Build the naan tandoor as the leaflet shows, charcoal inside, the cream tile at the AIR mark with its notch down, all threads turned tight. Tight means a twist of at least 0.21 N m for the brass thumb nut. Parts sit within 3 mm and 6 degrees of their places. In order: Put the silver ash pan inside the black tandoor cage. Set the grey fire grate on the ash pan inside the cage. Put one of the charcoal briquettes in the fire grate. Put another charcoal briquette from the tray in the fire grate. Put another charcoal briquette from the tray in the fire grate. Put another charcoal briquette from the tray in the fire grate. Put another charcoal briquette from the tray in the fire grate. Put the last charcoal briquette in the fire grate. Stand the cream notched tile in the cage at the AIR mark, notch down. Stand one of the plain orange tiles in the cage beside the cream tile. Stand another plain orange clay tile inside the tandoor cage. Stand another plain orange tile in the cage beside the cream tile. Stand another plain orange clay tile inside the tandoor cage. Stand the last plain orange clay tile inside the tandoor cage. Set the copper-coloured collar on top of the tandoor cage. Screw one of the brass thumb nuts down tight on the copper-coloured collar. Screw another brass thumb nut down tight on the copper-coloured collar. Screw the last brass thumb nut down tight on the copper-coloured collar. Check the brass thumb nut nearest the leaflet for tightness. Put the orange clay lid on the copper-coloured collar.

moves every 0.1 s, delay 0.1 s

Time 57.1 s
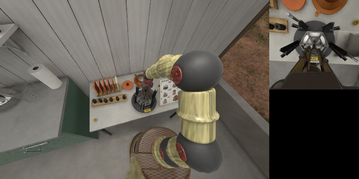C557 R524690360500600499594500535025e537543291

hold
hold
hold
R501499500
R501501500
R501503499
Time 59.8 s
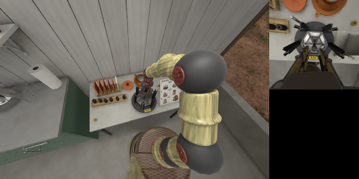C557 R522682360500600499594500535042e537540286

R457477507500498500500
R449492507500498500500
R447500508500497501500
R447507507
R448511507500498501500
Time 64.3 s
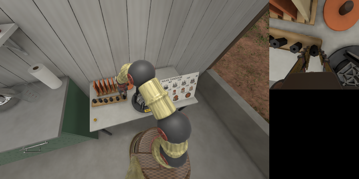C557 R469716369500600499589501545031e506567312

hold
hold
R500486499
R501472499
R502455499501501500500
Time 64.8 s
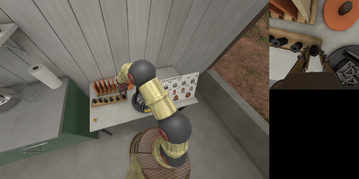C557 R469711368499600499589501545031e507563309

R505447497500502500500
R508441497500503500500
R513442496499504500500
R521445495499504500500
R528448493499504499500
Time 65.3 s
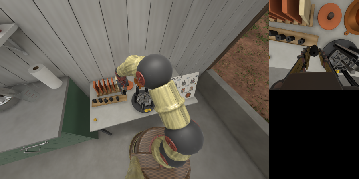C557 R474685367499600500591501541031e517549297

R536453490500504499500
R543460487500504499500
R549470485499504500500
R553478485499505500500
R556487484499505499500
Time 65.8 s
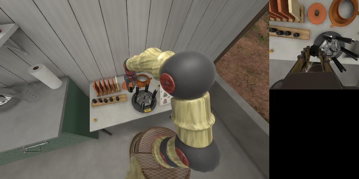C557 R495667362498600500594502534031e531538283

R557492483500504499500
R557497483500504499500
R557501483500504499500
R557509483499504499500
R553518484499503499500
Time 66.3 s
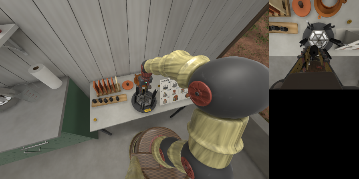C557 R522667354498600500596502527031e541534272

R538533489499502499500
R522546493500502499500
R509554497
R504553498
R501543498
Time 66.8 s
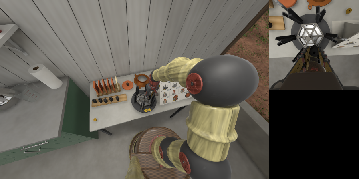C557 R533689351499600499597501525031e542540284

R501531498
R501516499
hold
hold
hold
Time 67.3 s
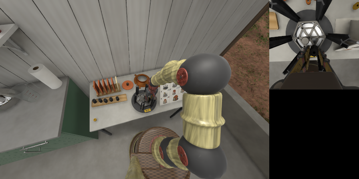C557 R533697350499600499597501525031e541544289

R501500500
R501502501
R502503501
R502504500
R501504499
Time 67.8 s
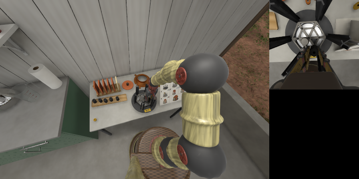C557 R533699351499600499597501525031e541545291

R501504499
R501503499
R501504499
R500504499
R500504499
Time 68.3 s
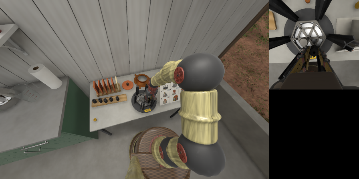C557 R533702351499600499597501525031e541546293

R501504499
R501504499e499503509
R501504499e499503509
R501504499e498504508
R501505498e499505507
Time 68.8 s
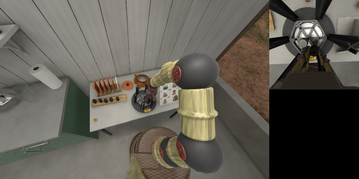C557 R533706351499600499597501525031e540548296

R501504499e499505506
R501498499
hold
hold
hold
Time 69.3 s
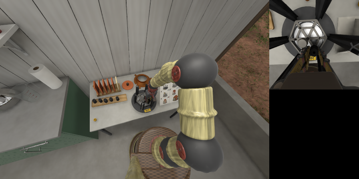C557 R533706351499600499597501525031e540548296

hold
hold
R501498499500500500511
hold
hold
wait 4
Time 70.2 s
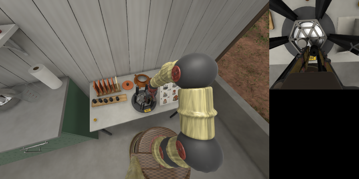C557 R533706351499600499597501525042e540548296

hold
R500486499
R501472499
R501455500
R501446499
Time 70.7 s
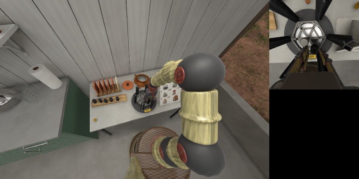C557 R533697351499600499597501525043e541543289

R500440500
R497441500500501500500
R483450503499505500500
R466462506499510500500
R451480508499513500500
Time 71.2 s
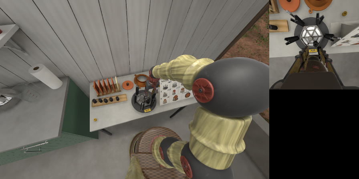C557 R526671353499600500598501518043e541535274

R444495509500514500500
R441505508500515500500
R441509508500516500500
R442512508500517501500
R442514508500517501500
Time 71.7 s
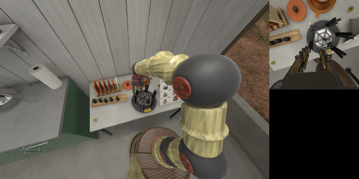C557 R498673357501600499600499492043e531538282

R443516508501517502500
R443517508501517502500
R444520507501517501500
R445523507500516501500
R448528507500516501500
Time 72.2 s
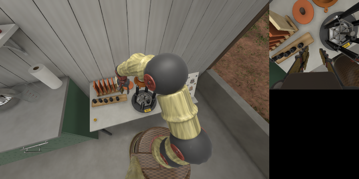C557 R470682361501600500593499464043e515547293

R451532507500515501500
R459539505501514501500
R468543504501512502500
R482539501501509502500
R492530500501505501500
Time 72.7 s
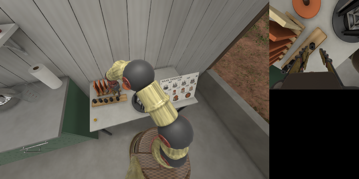C557 R452701364501600499583499444043e501561303

R499516499501502501500
R501506499
hold
hold
hold
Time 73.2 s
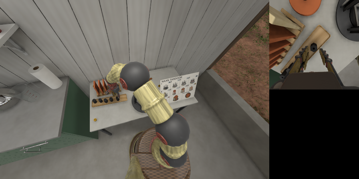C557 R452706364500600500582500443043e499563305

R500509499
R500519499
R500525498
R500522499
R501512499
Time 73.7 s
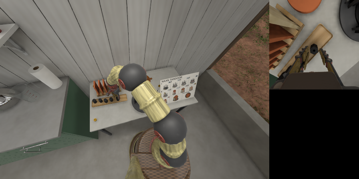C557 R451715364500600500582500443043e497568308

hold
R501497499
R501498498501499500485
hold
R500498499500500500500
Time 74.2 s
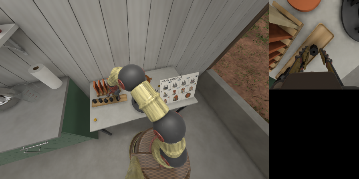C557 R451716364500600501582500443043e496569308

hold
hold
hold
hold
hold
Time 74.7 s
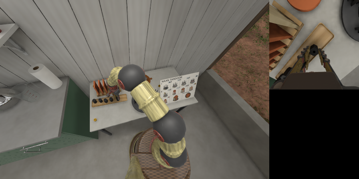C557 R451716364500600500582500443032e496569308

R501498499500500500494
hold
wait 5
R501486500
R501472500
R503455499
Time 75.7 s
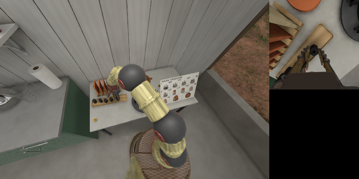C557 R451711364500600500582500443031e498566306

R507447497500502500500
R514442496500503500500
R522444494
R532450492499503500500
R539456490499503499500
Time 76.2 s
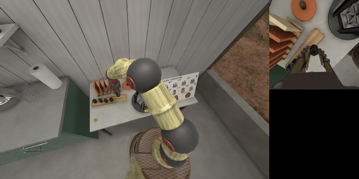C557 R459686362499600501580501440031e510551296

R546462488499504499500
R550467488500504499500
R553473487500504499500
R555478486499503499500
R556481485499503499500
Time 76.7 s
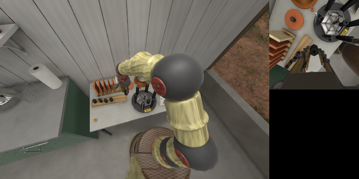C557 R483671356499600501576501435031e526539283

R557483485499504499500
R558486485500504499500
R558491486500503499500
R556503486500503499500
R550517487499503499500
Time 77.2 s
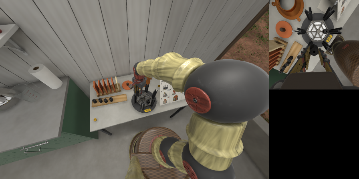C557 R510666350499600501572501431031e538534270

R535536491
R519549496500502499500
R507557498
R502555498
R501544498
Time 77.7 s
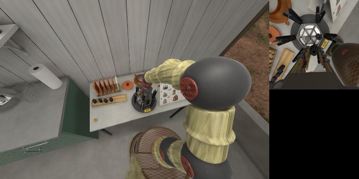C557 R520689347500600499570500429031e537540282

R501531498
R501516498
R501506498
hold
hold
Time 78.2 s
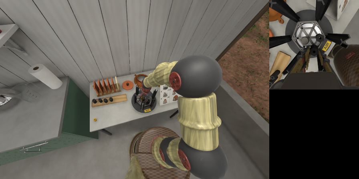C557 R520698347500600500570500429031e535544288

R501500500
R501502500
R502504499
R501504499
R501504499
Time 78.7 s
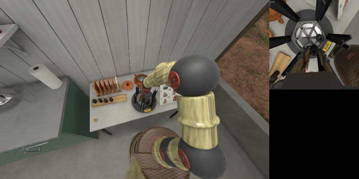C557 R520700347500600500570500429031e535545289

R501504499
R501504499
R501504499
R501504499
R501505499
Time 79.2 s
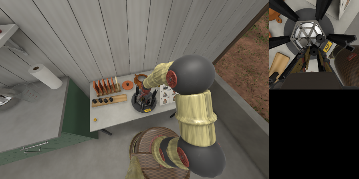C557 R520703347500600500570500429031e535546291

R501505499
R501504499
R501504499
R501504499
R501503499
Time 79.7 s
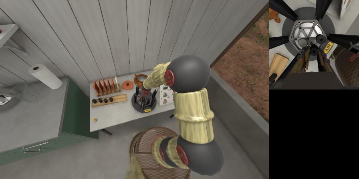C557 R520705348500600500570500429032e534548294

R501498499
hold
hold
hold
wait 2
R501499499500499500511
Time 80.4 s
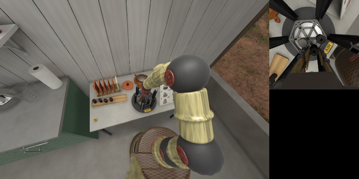C557 R520705347500600500570500429031e534547293

hold
hold
hold
hold
R500498499
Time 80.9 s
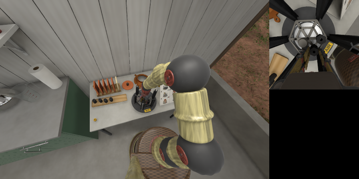C557 R520705347500600500571500429042e534548293

hold
hold
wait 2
R501486499
R501472499
R501455500
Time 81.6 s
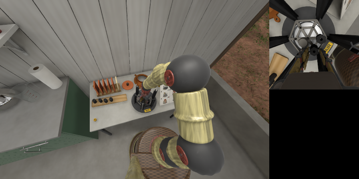C557 R520702347500600500571500429043e535545289

R501446499
R500440500
R497442500
R480455503499501499500
R461471507
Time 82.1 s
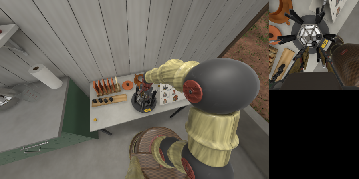C557 R519676348500600501571501429043e538535273

R447491508499501500500
R443503510
R443512508500501501500
R444514508500501501500
R444516507500501501500
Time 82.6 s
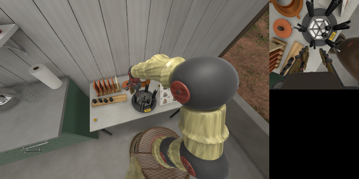C557 R493675352501600500569499428043e527539282

R444516508500501501500
R443517508
R444517508500502501500
R444518508
R445518509501501502500
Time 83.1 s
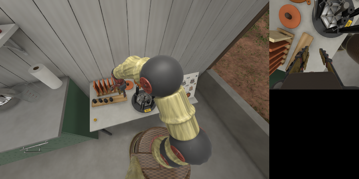C557 R465684356502600499568498426043e511549293

R445520509501501502500
R447524508
R452530506
R460535505501501501500
R476533503
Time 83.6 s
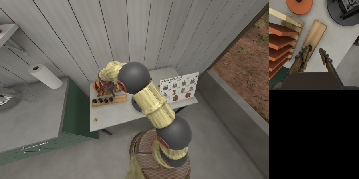C557 R439696361501600499567499426043e494563302

R490527501
R499515500
R501505499
R501500499500500501500
hold
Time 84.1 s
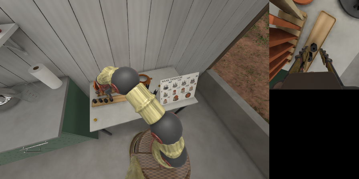C557 R434706361500600500566500425043e491568304

hold
R500509499
R499519499
R500525498
R499521499
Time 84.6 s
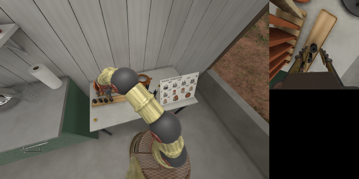C557 R434711361500600499566499425043e488572306

R501513499
hold
hold
R501497498501500501485
hold
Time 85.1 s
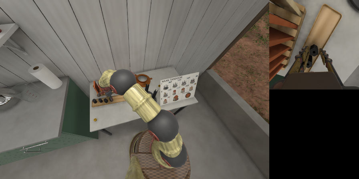C557 R434716361500600500566500425043e488574307

R501498499500500500500
hold
hold
hold
hold
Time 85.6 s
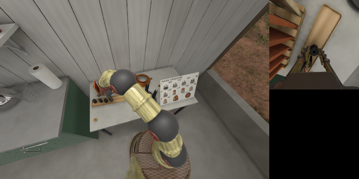C557 R434716361500600500566500425032e488574307

R501498499500500500494
hold
hold
R500486499
R501471499
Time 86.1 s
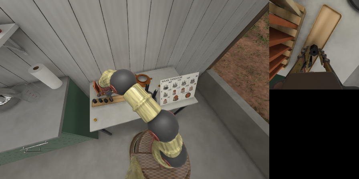C557 R434715361500600500566499425031e488573307

R503453500
R509445499500499500500
R518443500
R528447500
R539453501
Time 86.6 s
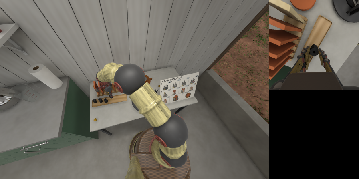C557 R440691361499600500567501426031e498558299

R546459500500499499500
R552466500
R555471500500499499500
R558476500499499499500
R559480501
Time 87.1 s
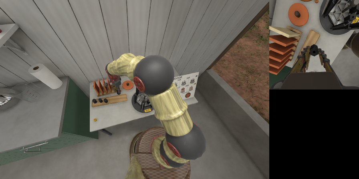C557 R465675362499600501568501427031e515545291

R560484501499499499500
R561487501500499499500
R561488500500499499500
R561489500500499499500
R562491500
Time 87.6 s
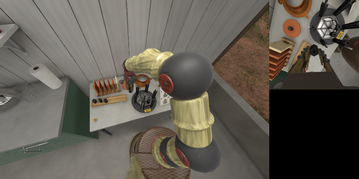C557 R494668363499600500569501428031e530539284

R562493501500499499500
R563496501
R562499501
R562506500500499498500
R558514500
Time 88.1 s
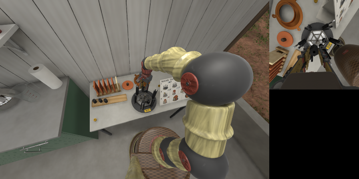C557 R524668364499600500570501429031e540537280

R544530500500499499500
R528544500
R514555499
R505555499
R502546499
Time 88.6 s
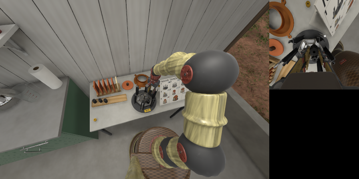C557 R536689364500600499570500429031e542544292

R501533499
R501516499
R501505498
hold
hold
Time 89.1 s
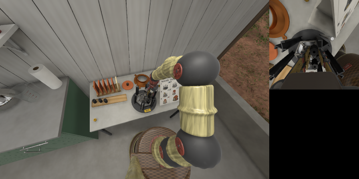C557 R537698363500600500571500429031e542548297

hold
hold
R501499499
R500501499500499500500
R500503500
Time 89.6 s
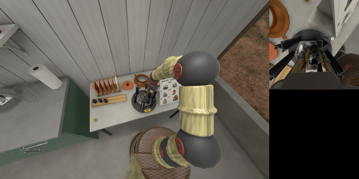C557 R537699364500600500571500429031e542548298

R500504500
R500504500
R501504499
R501504499
R501504499
